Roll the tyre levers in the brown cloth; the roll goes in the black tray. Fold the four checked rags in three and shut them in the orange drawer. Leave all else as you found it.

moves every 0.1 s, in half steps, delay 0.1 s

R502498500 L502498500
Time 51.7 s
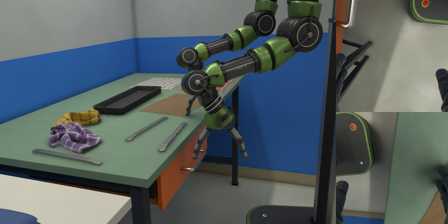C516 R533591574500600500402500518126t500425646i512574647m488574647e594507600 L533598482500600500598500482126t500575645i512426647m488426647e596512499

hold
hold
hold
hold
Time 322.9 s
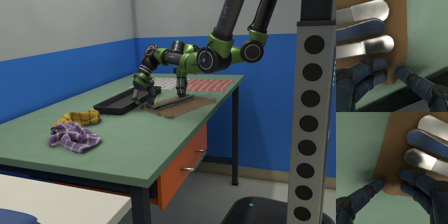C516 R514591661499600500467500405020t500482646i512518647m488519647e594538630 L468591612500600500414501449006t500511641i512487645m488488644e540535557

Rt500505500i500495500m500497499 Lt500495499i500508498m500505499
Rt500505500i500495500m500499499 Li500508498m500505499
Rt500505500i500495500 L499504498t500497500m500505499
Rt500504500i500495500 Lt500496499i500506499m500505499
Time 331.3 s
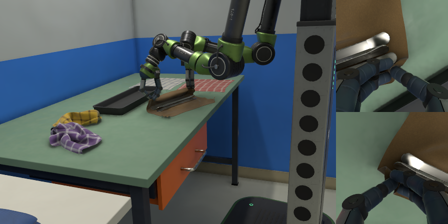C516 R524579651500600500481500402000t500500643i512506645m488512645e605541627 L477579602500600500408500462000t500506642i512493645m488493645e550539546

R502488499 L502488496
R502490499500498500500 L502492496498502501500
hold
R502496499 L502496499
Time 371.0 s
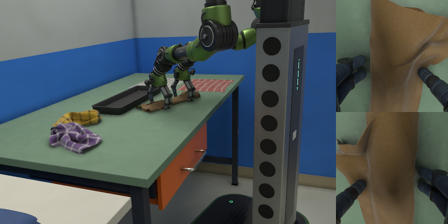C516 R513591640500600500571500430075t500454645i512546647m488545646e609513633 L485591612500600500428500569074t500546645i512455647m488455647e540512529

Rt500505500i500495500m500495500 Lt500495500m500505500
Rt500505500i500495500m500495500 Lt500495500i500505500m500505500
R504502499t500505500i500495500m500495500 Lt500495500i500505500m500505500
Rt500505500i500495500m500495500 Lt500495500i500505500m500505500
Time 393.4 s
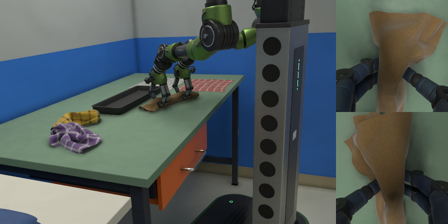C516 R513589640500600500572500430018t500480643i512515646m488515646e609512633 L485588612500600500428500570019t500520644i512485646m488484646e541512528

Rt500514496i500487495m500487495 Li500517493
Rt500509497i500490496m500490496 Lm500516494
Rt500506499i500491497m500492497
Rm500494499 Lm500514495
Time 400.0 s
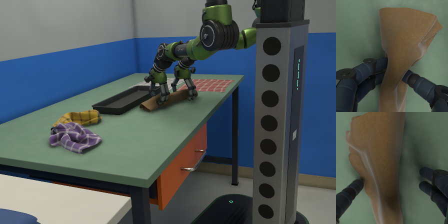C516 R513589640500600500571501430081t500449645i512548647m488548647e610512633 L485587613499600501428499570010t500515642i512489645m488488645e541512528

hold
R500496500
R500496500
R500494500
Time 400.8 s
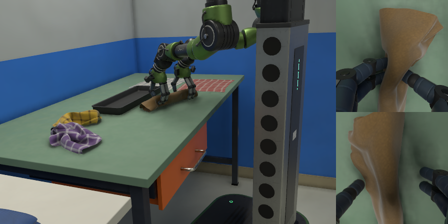C516 R513588640499600500571501430080t500450645i512548647m488548647e610512633 L485587613499600501428499570010t500515642i512489645m488488645e541512528

R499494498
hold
R500494497
R502494499
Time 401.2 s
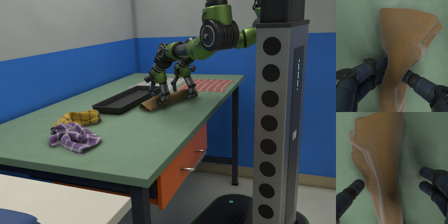C516 R513587640499600500571501430080t500450645i512548647m488548647e610512633 L485587613499600501428499570010t500515642i512489645m488488645e541512528

R502494499
hold
R500498500
R500498500499500498500
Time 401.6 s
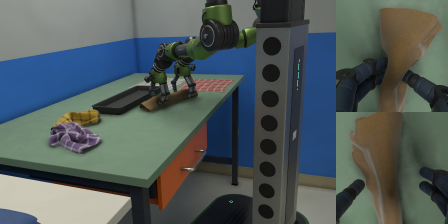C516 R513586639499600500571501430080t500450645i512548647m488548647e610512633 L485587613499600501428499570010t500515642i512489645m488488645e541512528

hold
hold
hold
hold
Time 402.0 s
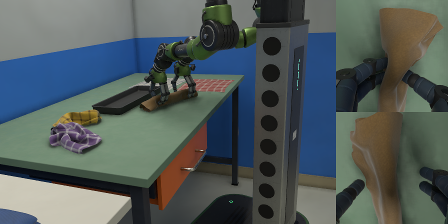C516 R514586639500600500571500430080t500450645i512548647m488548647e610512633 L485587613499600501428499570010t500515642i512489645m488488645e541512528

hold
R498502501
hold
hold
R497500500
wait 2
R500500500
hold
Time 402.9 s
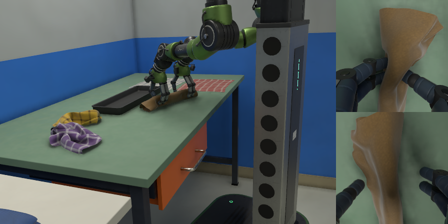C516 R513586640500600500571500430080t500450645i512548647m488548647e610512633 L485587613499600501428499570010t500515642i512489645m488488645e541512528

R499500498498500501500
R498502497497500502500
R496502491492500503500
R493504488488500504500
R491506482485500506500
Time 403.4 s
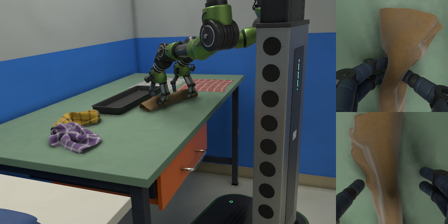C516 R513586639499600497571499430080t500450645i512548647m488548647e610512633 L485587613499600501428499570010t500515642i512489645m488488645e541512528

R489508481483500507500
R490512480482500506500
R490514483484500505500
R493516488488500504500
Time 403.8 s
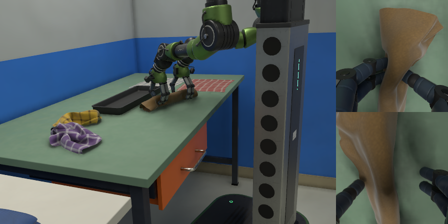C516 R511588635496599488572495430080t500450645i512548647m488548647e610512632 L485587613499600501428499570010t500515642i512489645m488488645e541512528

R495516494
R498514497
R500510500
hold
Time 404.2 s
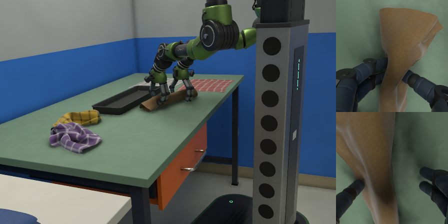C516 R510590634494599484572493431080t500451645i512548647m488548647e609512632 L485587613499600501428499570010t500515642i512489645m488488645e541512528

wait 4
R500502500
hold
R499504498
hold
R499502498
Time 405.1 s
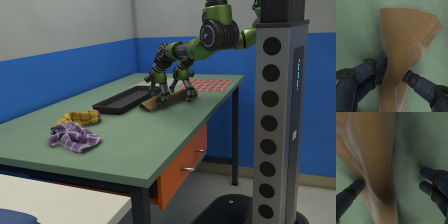C516 R510590634494599484572493431080t500451645i512548647m488548647e609512632 L485587613499600501428499570010t500515642i512489645m488488645e541512528

Rt500500501
R500502500
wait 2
R500500500
R501498502
R504494505500498497500
R506488511
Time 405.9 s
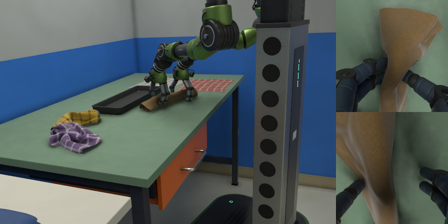C516 R510590634494599484572493431080t500451646i512548647m488548647e610512632 L485587613499600501428499570010t500515642i512489645m488488645e541512528

R512486516504498495500t500500499
R517488520508500494500
R523494521511500492500
R525498521513500491500
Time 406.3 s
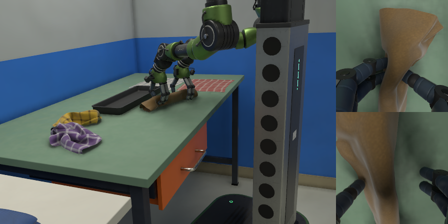C516 R512588637496599486572493431080t500451645i512548647m488548647e611512632 L485587613499600501428499570010t500515642i512489645m488488645e541512528

R522504516511500492500
R517510513508500494500
R510512507
R505510504
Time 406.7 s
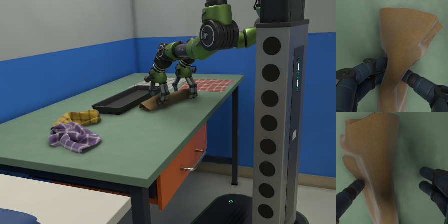C516 R516589640500600492572494431080t500451645i512548647m488548647e612512632 L485587613499600501428499570010t500515642i512489645m488488645e541512528

R501506502502500499500
hold
hold
hold
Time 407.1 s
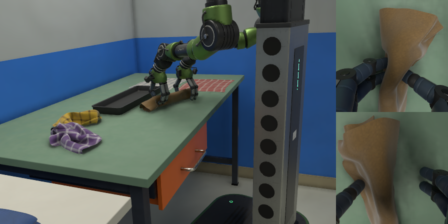C516 R516590640501600493572494431080t500451645i512548647m488548647e612512632 L485587613499600501428499570010t500515642i512489645m488488645e541512528

R500502500
hold
R500504500
R500504500
R500506500
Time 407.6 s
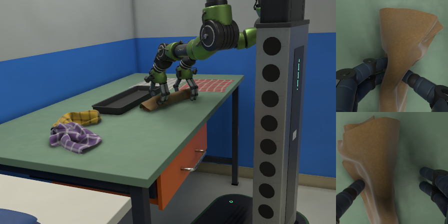C516 R516590640501600493572494431080t500451645i512548647m488548647e611512632 L485587613499600501428499570010t500515642i512489645m488488645e541512528

R500506500
hold
hold
Rt500499501
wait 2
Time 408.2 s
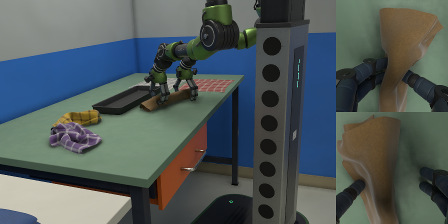C516 R516591640501600494572495430080t500451646i512548647m488548647e611512632 L485587613499600501428499570010t500515642i512489645m488488645e541512528

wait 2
R498506501t500494500i500504500m500504500
R498506504t500488500i500508500m500508500
R495506506t500487500m500508500
R493506510t500490499i500505500
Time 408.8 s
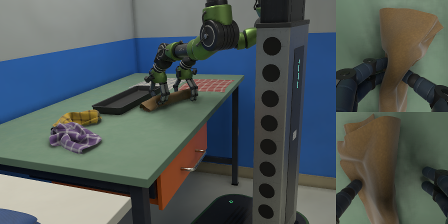C516 R516591640500600494572496431092t500444646i512553647m488553647e611512632 L485587613499600501428499570010t500515642i512489645m488488645e541512528

R492506513t500494499
R491504514t500497499
R491504514t500499500
R491504514t500501500
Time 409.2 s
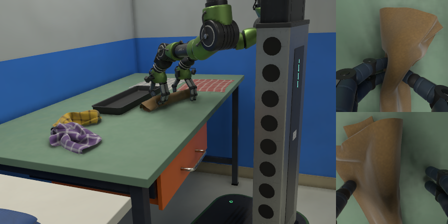C516 R514591642501600494572495431101t500438645i512556647m488556647e610512632 L485587613499600501428499569010t500515642i512488645m488488645e541512528

R491504512
R493504510t500501500
Rt500501500
hold
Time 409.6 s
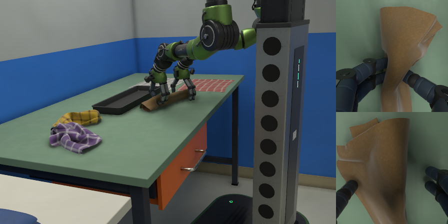C516 R513591644501600494572495431098t500441645i512556647m488556647e609513631 L485587613499600501428499569010t500515642i512488645m488489645e541512528

hold
Rt500500501
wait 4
Rt500499500
hold
Rt500499499
hold
hold
hold
Rt500507500i500494500m500493500
R501502502t500513501i500489500m500488500
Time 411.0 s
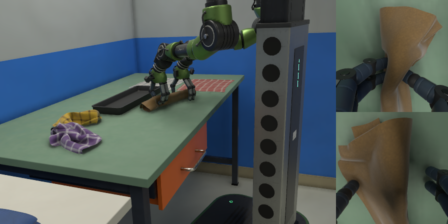C516 R513591644501600494572495431097t500442645i512556647m488556647e608513631 L485587613499600501428499569010t500515642i512488645m488489645e541512528

R501498502t500514501i500489500m500488500
R503496500t500513501i500489500m500488500
R502492499t500512500i500489500m500488500
R500488500t500512500i500488500m500488500
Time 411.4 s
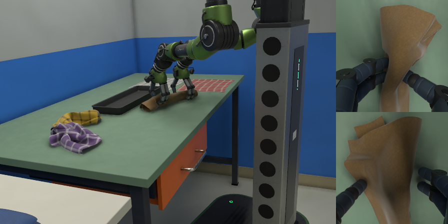C516 R513590645501600494572495431071t500456646i512544647m488543647e608513631 L485587613499600501428499569010t500515642i512489645m488488645e541512528

R500486500t500512500i500488500m500488500
R500484500t500501500i500499500m500499500
R499486498t500509498i500493499m500493499
R499486498t500504500i500496500m500496500
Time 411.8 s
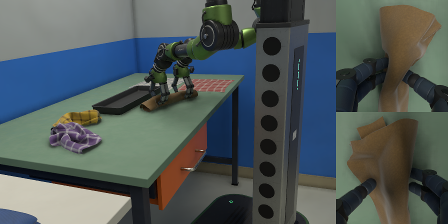C516 R513588645501600493572494431047t500468646i512533647m488531647e609513631 L485587613499600501428499569010t500515642i512489645m488488645e541512528

R500486497503500500500i500495500
R500486497t500506499i500494499m500495499
R501486494504500499500t500499500i500498500m500499500
R500488493504500499500t500499500
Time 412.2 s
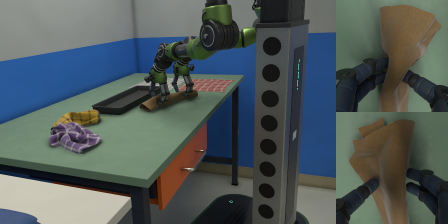C516 R513586644501600494572495431037t500473645i512527647m488527646e609512631 L485587613499600501428499569010t500515642i512489645m488488645e541512528

R501490492506500501500
R501492492506500501500t500499500
R500494490
R499496488503500500500
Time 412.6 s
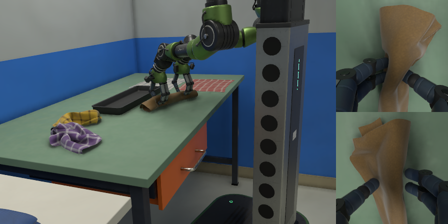C516 R513584643501600497572497430037t500472645i512527647m488526646e610512632 L485587613499600501428499569010t500515642i512489645m488488645e541512528

R501498487503500500500
R501500487503500500500
R500500490
R500500493
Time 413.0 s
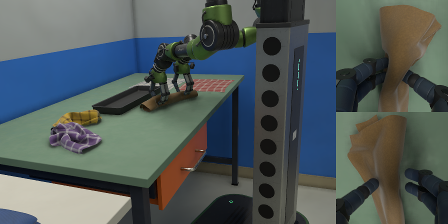C516 R513584641501600499572499430037t500472645i512527647m488526646e610512632 L485587613499600501428499569010t500515642i512489645m488488645e541512528

hold
hold
hold
hold
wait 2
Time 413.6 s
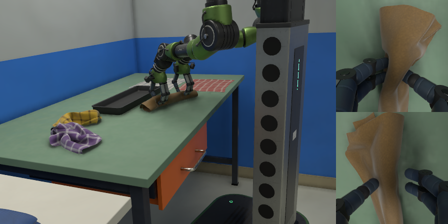C516 R513584640501600499572499430037t500472645i512527647m488526646e610512632 L485587613499600501428499569010t500515642i512488645m488488645e541512528

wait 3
R500502500
R500504500
R500508500
R498512501
R498514501
R498514501
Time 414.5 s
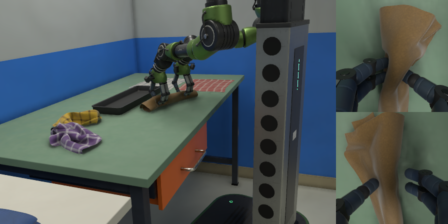C516 R513585640501600499572499430037t500472645i512527647m488526646e610512632 L485587613499600501428499569010t500515642i512488645m488488645e541512528

R499514498501500502500
R499514498
R499516498
R500516500
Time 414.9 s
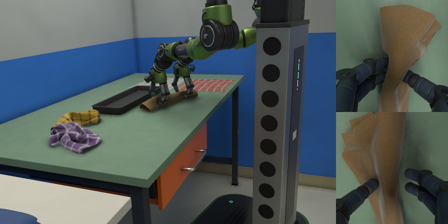C516 R513587640500600500572500430037t500472645i512527647m488526646e609512632 L485587613499600501428499569010t500515642i512488645m488488645e541512528

R500516500
R503516500
R502498499 L500500500500500500500
hold
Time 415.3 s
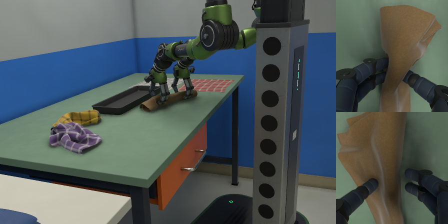C516 R513589641500600500572501430038t500471645i512527647m488526646e609513632 L485587613499600501428499570010t500516642i512489645m488488645e541512528

Lt500486495
hold
hold
Lt500485494
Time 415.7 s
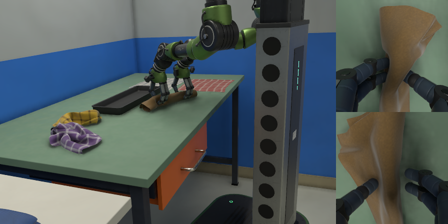C516 R513588641500600500572500430038t500471645i512527647m488526646e609513632 L485587613499600501428499570010t500516643i512489645m488489645e541512528

Rt500501501
hold
R503500500
R503502500t500501500
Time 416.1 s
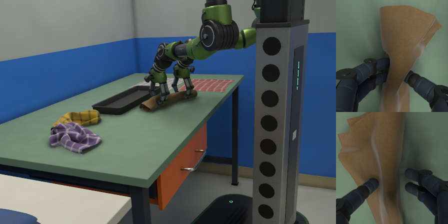C516 R513588641500600500572500430038t500472646i512527647m488526646e609513632 L485587613499600501428499570010t500516643i512490645m488489645e541512528

hold
Rt500501499
hold
R502502499
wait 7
Rt500494500i500506500m500507500
R500502500t500493500
R498502501t500493500
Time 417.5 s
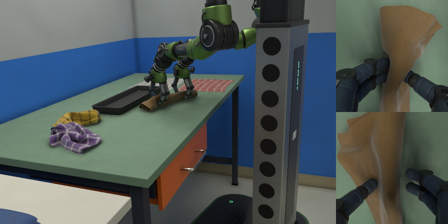C516 R513589641500600500572500430043t500469645i512529647m488529647e609513632 L485587613499600501428499570010t500516643i512490645m488489645e541512528

R497502502t500497500m500502500
R496504505
R498506504t500501500
R500506503
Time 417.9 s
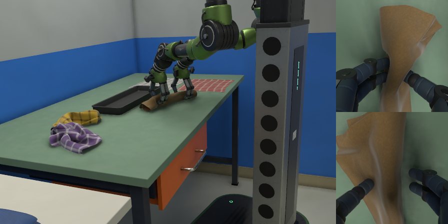C516 R512589641500600500572500430051t500465645i512533647m488533647e609513632 L485587613499600501428499569010t500516643i512490645m488489645e541512528

R500506500
R500506500
hold
hold
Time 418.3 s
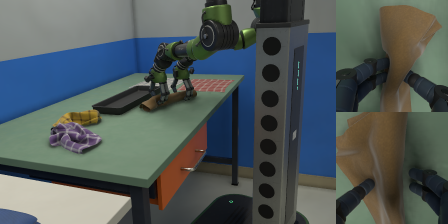C516 R512590641500600500572500430050t500466645i512533647m488533647e608513632 L485587613499600501428499569010t500516643i512490645m488489645e541512528

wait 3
Rt500505500i500495500m500495500
hold
Rt500505500i500495500m500495500
Rt500505500i500495500m500495500
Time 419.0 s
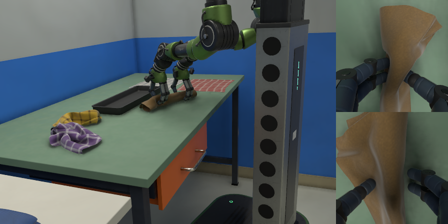C516 R512590641500600500572500430044t500468645i512529647m488530647e608513632 L485587613499600501428499569010t500516643i512490645m488489645e541512528

Rt500505500i500495500m500495500
Rt500505500i500495500m500495500
Rt500501500i500494500m500495500
Rm500495500
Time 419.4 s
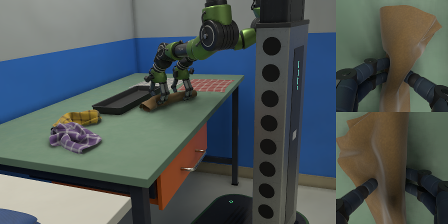C516 R512590642500600500572500430038t500470646i512526647m488525647e608513632 L484587613499600501428499570010t500516643i512490645m488489645e541512528

Ri500493500m500494500
Rt500501499i500493499m500494499
Ri500492499m500493499
Rt500501500i500492499m500493499
Rt500501500i500492499
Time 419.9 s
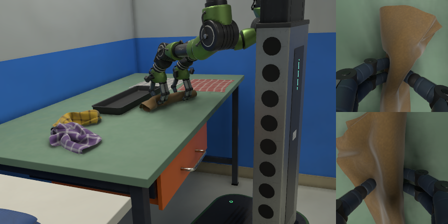C516 R512590641500600500572500430037t500468646i512522648m488522647e608513632 L485587613499600501428499570010t500516643i512490645m488489645e541512528

Rt500501500i500497499m500493499
Rt500501500
Ri500496499m500498499
Rt500505499i500494498m500495498
Rt500508498i500491497m500493497
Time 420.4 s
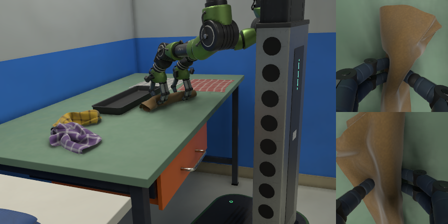C516 R512590641500600500572500430037t500466646i512520648m488520647e608513632 L485587613499600501428499569010t500516643i512490645m488489645e541512528

Rt500510498i500490497m500491497
hold
hold
hold
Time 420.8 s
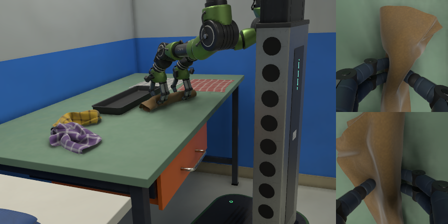C516 R512590641500600500572500430033t500468645i512518647m488518646e608513632 L484586613499600501428499569010t500517643i512490645m488490645e541512528

Li500513495
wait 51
L500500500
hold
hold
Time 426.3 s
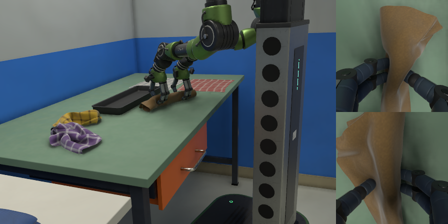C516 R512590641500600500572500430033t500468645i512518647m488517646e608513632 L484586613499600501428499569009t500517643i512490645m488490645e540512528

L502500499m500512495
hold
L502500499
hold
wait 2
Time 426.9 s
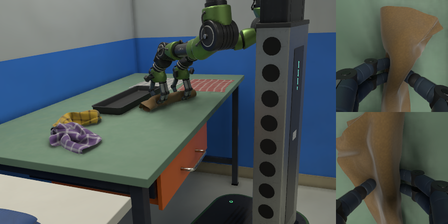C516 R512590641500600500572500430032t500468645i512517647m488517646e608513632 L484586613499600500428499569009t500517643i512490645m488490645e540512528

Lt500486495i500510496m500510496
L502502499t500501500i500495501m500494501
L502504496t500521503i500473503m500473503
Rt500509498 Lt500532502i500468502m500468502
Ri500493498m500494499 Lt500530501i500471501m500471501
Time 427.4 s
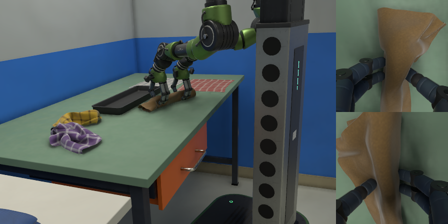C516 R512590642500600500572500430029t500469645i512515646m488515646e608513632 L484587613499600500428499569034t500528645i512476647m488476647e540512528

Lt500515499i500481499m500482499
Rt500507499m500495499 Li500490499
Ri500494498m500495498
hold
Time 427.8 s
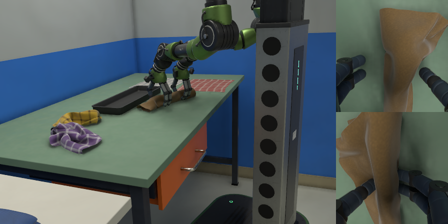C516 R512590642500600500572500430026t500471644i512513646m488514646e608513632 L484587612499600501428499570079t500549645i512453647m488453647e541512528

Rt500508499 L502498499
L502496499
Rm500496499 L502494499500498500500
L502494496
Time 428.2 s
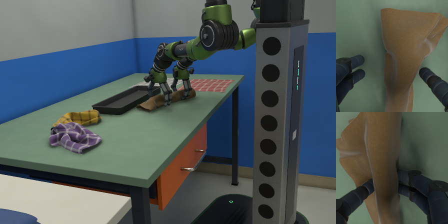C516 R512590642500600500572500430024t500471645i512512646m488513645e608513632 L484587612499600501428499569080t500549645i512452647m488452647e541512528

hold
Rm500495499 L501496494500498500500
hold
L501496494500498500500
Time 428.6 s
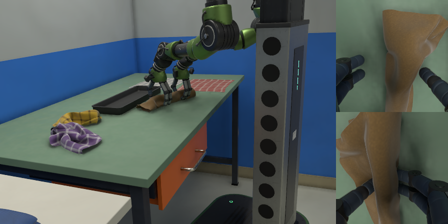C516 R512590642500600500572500430024t500471645i512512646m488513646e608513632 L484586612499600501427499569080t500549645i512452647m488452647e541512527

L502496496499498498500
Ri500494499 L502496496499496498500
L502496496
Ri500494498 L499496496
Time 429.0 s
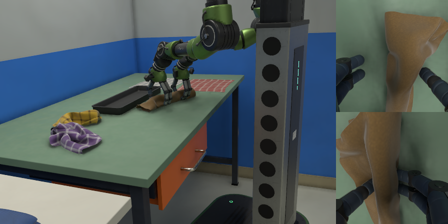C516 R512590642500600500572500430024t500471645i512512646m488512646e608513632 L485586611500600500426500568080t500549645i512452647m488452647e541512527

Rt500508499 L501496494500498500500
hold
L502496496500498500500
Rm500495498 L500496497500498500500
